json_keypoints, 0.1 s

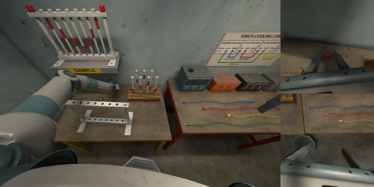R 411 -537 481, 0 0 -100, 0 -100 0, 128. L 797 422 70, 63 34 -70, 48 -88 0, 56. Base. Camera 132 10 826, 64 10 -76, 15 -99 0
{"right": {"points": [411.4, -537.5, 600.8, 411.2, -463.4, 480.9, 411.3, -611.4, 480.7]}, "left": {"points": [721.9, 380.8, 153.6, 815.3, 388.5, 69.5, 779.2, 455.2, 69.7]}, "base": [0.0, 0.0, 0.000]}

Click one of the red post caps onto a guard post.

{"right": {"points": [411.2, -537.3, 600.9, 411.0, -463.3, 480.9, 411.0, -611.3, 480.9]}, "left": {"points": [720.7, 381.1, 147.3, 814.3, 387.9, 63.4, 778.5, 454.8, 63.2]}, "base": [-0.1, 0.1, 0.000]}
